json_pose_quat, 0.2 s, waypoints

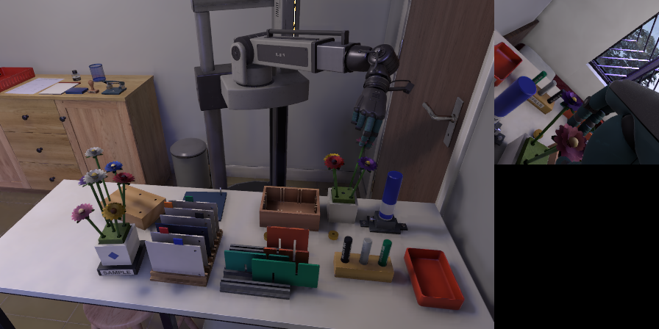R 674 156 223, 9 -26 -96, 86 -47 21, 34, tips 16 22 121, 24 71 123, 6 71 122, -8 28 64, -16 31 56. Base. Camera 1370 -302 653, -83 16 -53, 21 98 -4
{"arm": {"position": [0.674, 0.156, 0.223], "rotation": [0.137, 0.857, 0.496, -0.029], "gripper": 0.034, "thumb": [0.016, 0.022, 0.121], "index": [0.024, 0.071, 0.123], "middle": [0.006, 0.071, 0.122], "ring": [-0.008, 0.028, 0.064], "little": [-0.016, 0.031, 0.056]}, "base": [0.000, 0.000, 0.000]}

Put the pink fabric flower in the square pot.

{"arm": {"gripper": 0.019, "thumb": [0.016, 0.037, 0.117], "index": [0.023, 0.064, 0.121], "middle": [0.006, 0.063, 0.120], "ring": [-0.008, 0.029, 0.064], "little": [-0.016, 0.031, 0.057]}}
